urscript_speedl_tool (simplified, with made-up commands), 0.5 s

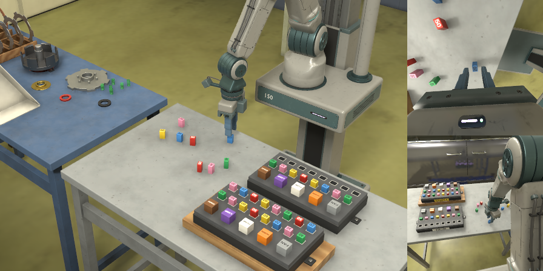R 86 1057 1576, 0 100 -1, 41 0 91, 29. Camera 1107, 0 57 82, 100 0 0

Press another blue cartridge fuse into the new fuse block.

speedl(in_tool([0.002, 0.002, 0.038, 0.00, 0.00, -0.02]), a=5)
rq_move(187)
